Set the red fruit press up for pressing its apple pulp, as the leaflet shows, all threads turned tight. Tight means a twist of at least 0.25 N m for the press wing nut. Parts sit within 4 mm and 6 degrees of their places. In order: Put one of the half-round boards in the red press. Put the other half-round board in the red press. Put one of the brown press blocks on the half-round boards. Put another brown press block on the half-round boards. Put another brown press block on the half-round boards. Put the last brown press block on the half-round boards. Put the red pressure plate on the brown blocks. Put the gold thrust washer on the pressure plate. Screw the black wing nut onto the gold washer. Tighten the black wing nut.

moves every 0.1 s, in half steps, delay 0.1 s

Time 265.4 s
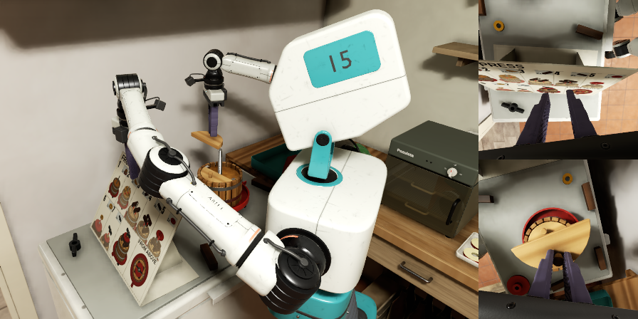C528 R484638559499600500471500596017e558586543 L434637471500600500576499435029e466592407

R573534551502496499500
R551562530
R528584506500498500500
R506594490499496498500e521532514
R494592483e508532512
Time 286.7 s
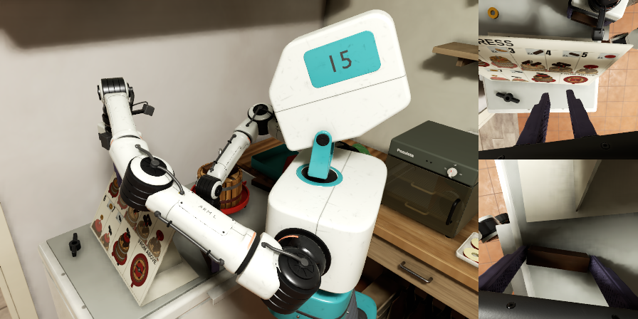C528 R482710473499600500459500591099e522611529 L429636460500600500576500435029e460591396

hold
hold
R500476509
R500452522502496499500
R500438545501488497500
R501432564499482498500
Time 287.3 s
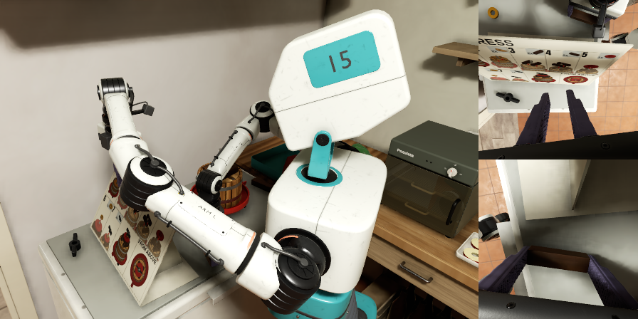C528 R482703477500600500457500590099e526607533 L429636460500600500576500435029e460591396

R500430576500480500500
R502434580502478499500e556470530
R502434580502478499500
R501436582502480499500
R501438582500478500500
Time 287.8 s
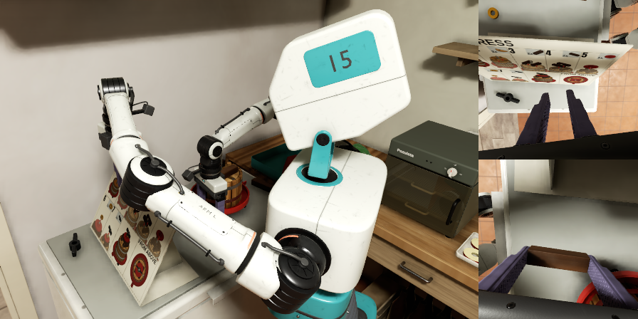C528 R482686496500600500441500581099e539601541 L429636460500600500576500435029e460591395

R502438584500478500500
R502440584502478499500
R501442587502480499500e536486509
R500448589502486499500
R502454593502492499500
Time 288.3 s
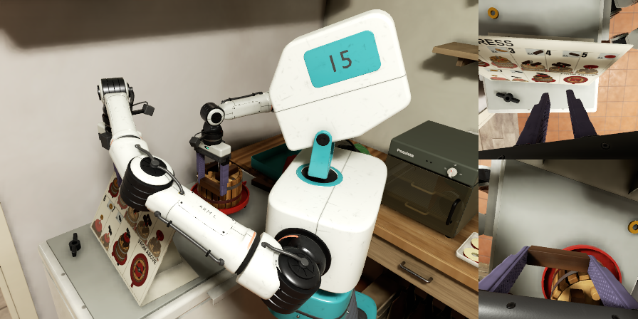C528 R482669519500600500426500567099e552599547 L429636460500600500576500435029e460591395

R501464596
R500474594
R502494575e511502504
R502508553e505502502
R498508528
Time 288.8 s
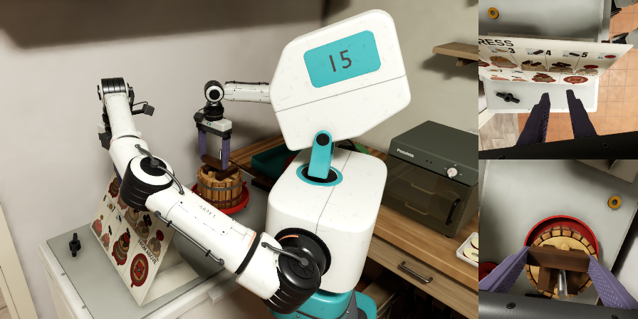C528 R482661545501600500424501565099e557599548 L429636460500600500576500435029e460591395

R500504509
R500500500
hold
R500502500
R501514502499500503500
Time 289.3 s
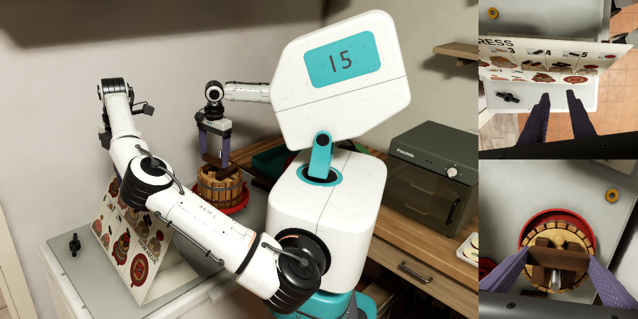C528 R482662547500600500424500565099e557600548 L429636460500600500576500435029e460591396

R504524504
R504526504
R503524501500500500513
R500514500
hold
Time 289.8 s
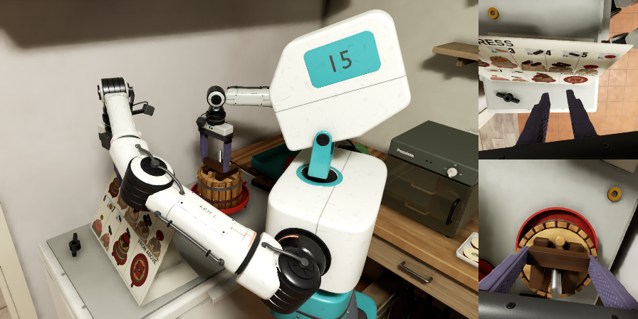C528 R483668548499600500424499565099e558602550 L429636460500600500576500435029e460591396

hold
hold
hold
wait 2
R500478500
R504458503499500498500
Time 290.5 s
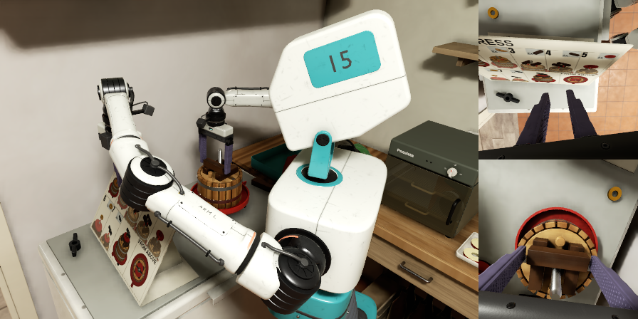C528 R483666548499600500424499565112e558602549 L429636460500600500576500435029e460591396

R523456515
R545466531500500500510
R564486546500500500500e559500511
R576508553
R578528553500498500500
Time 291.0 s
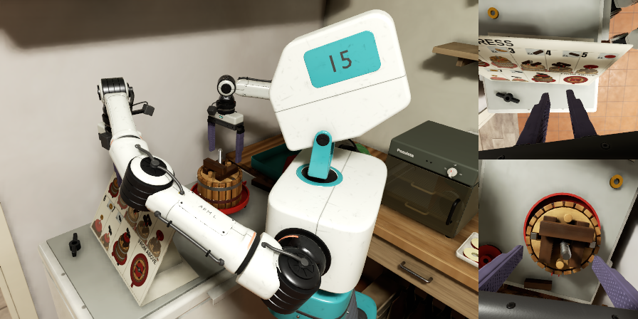C528 R496660557500600500424500565122e570602552 L429636460500600500576500435029e460591396

R574540550
R572546549
R570552545501498497500
R566558543
R564562542500498500500
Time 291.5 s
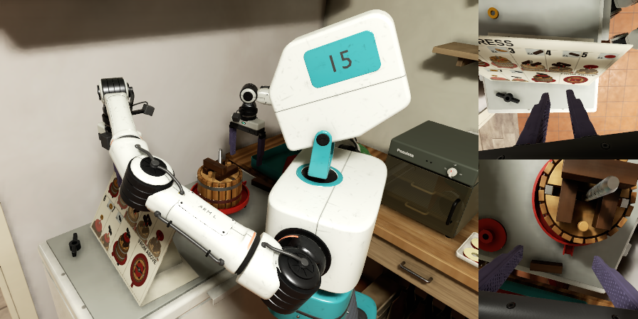C528 R515673571500600500423500563122e588612554 L429636460500600500576500435029e460591396

R559568542500498500500
R556572539
R547576535500498500500
R540576531
R530566523
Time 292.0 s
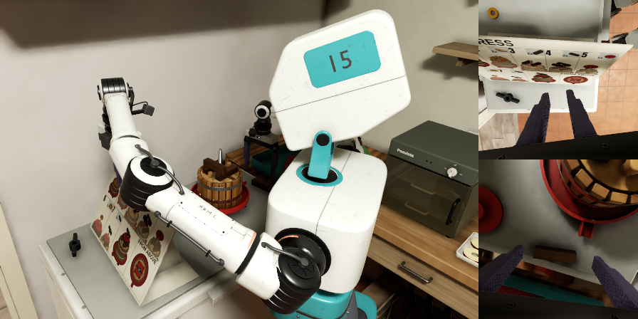C528 R529694581500600499421500562122e598619552 L429636460500600500576500435029e460591395

R519550515502500499500
R508528507
hold
hold
hold
R499520498
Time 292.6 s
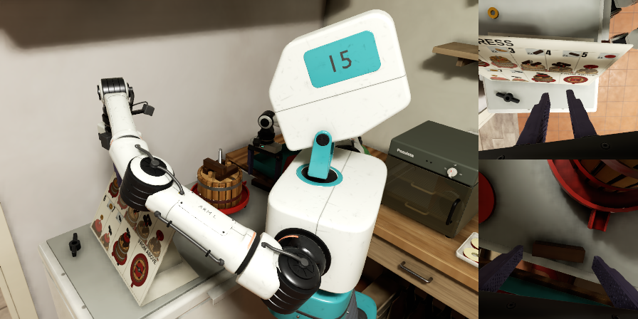C528 R531701584500600500421500562122e598621552 L429636460500600500576500435029e460591396

R499540498
R498544501e489498501
R498536501e491498500
R500520500e497498499
hold
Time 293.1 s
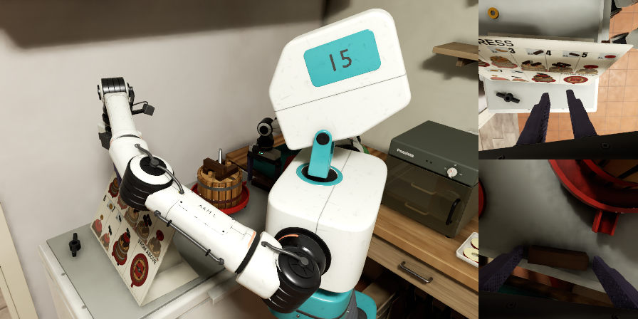C528 R531710584500600500421500562122e596621553 L429636460500600500576500435029e460591395

hold
R500500500500500500468
hold
hold
hold
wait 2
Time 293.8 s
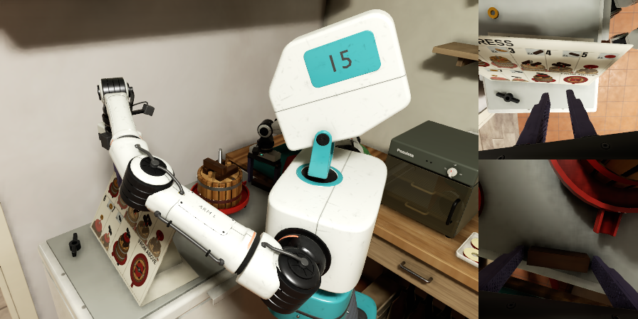C528 R531710584500600500421500562107e596621553 L429636460500600500576500435029e460591395

hold
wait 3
R496472497
R490442494498500501500
R477420489
R466408481500502500500
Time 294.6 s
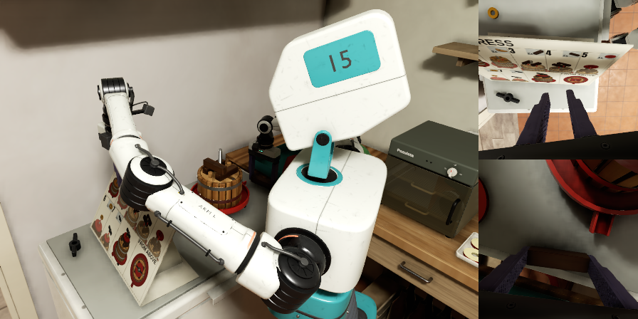C528 R530704583500600500421500562099e597620553 L429636460500600500576500435029e460591396

R456404475
R450408471
R444412468500502500500e458464505
R440414465e453458504
R436418463e443458502
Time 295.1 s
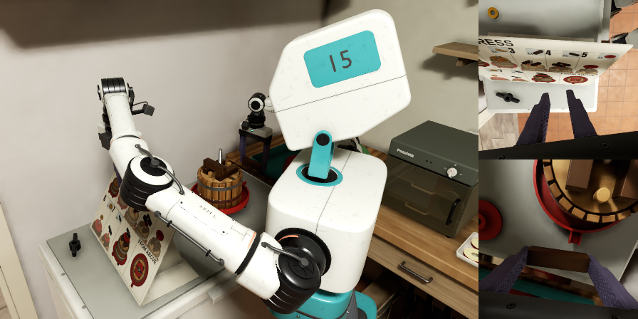C528 R518679576499600500422499563099e590614554 L429636460500600500576500435029e460591396

R433426460498502501500e441458498
R427440456
R423458454500502500500
R434490457
R449512470
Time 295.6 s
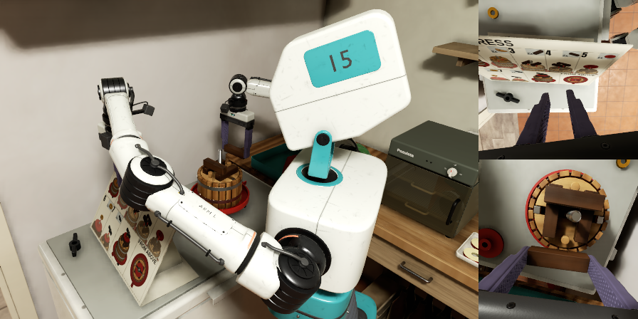C528 R497660562500600500423500564099e570602552 L429636460500600500576500435029e460591395

R472514485
hold
hold
hold
hold
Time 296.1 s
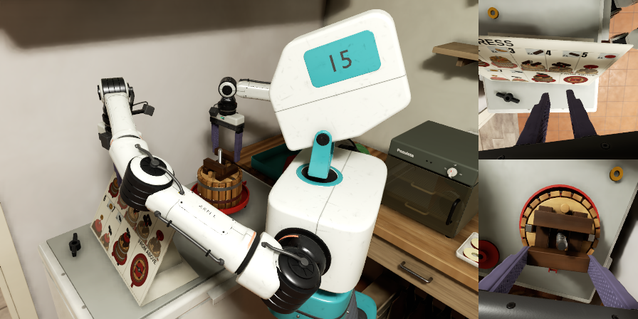C528 R492662559499600500423500564099e567602552 L429636460500600500576500435029e460591395

hold
R498512496
R495526494499502498500
R496530496
R497524499500500500513
R500512500
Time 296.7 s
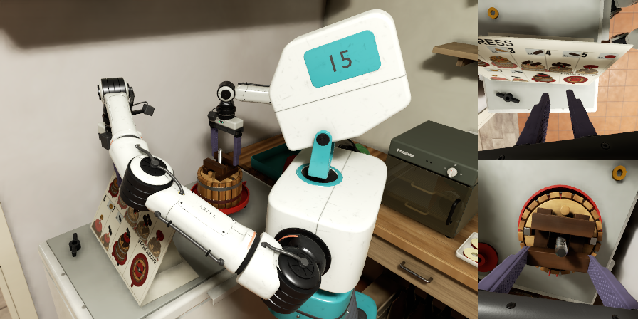C528 R492667558500600500424501565099e566604552 L429636460500600500576500435029e460591395

hold
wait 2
R500500500
hold
hold
R500480500
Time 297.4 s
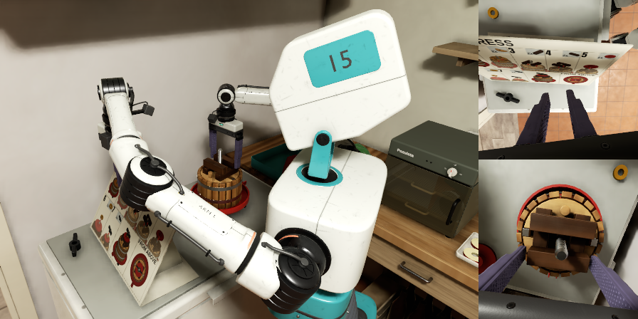C528 R492668558500600500424500565112e566604552 L429636460500600500576500435029e460591395

R504460500502500499460e502480495
R528456497505506497460
R555468495506510495460
R580494491509514491500
R593520485510516488460
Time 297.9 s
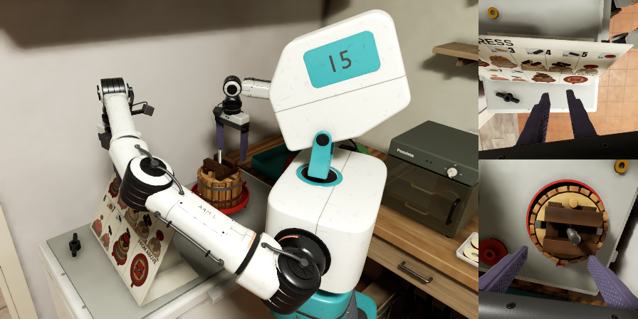C528 R500660558502600504427499569095e571602552 L429636460500600500576500435029e460591396

R591536477509516487480
R587544472507516487500e556524501
R582550468507516487500
R579554465507516487500
R576558464508516485500
